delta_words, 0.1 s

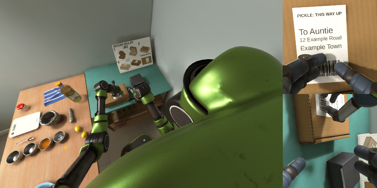R -77 691 399, -47 66 59, -26 -74 62, 66, tips 0 -42 146, 12 41 147, -12 41 147. L -215 760 439, -5 97 24, 98 1 18, 15, tips 0 15 146, 12 -13 147, -12 -21 148. Base. Camera 1655, 0 86 50, 100 0 0

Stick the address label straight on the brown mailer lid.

R right 1 away 1 tipaway 0 open 1t500500500i500500500m500499500 L right 1 down 1 near 5 tipnear 1 tipright 1 close 1i500501500m500502501 B500500500
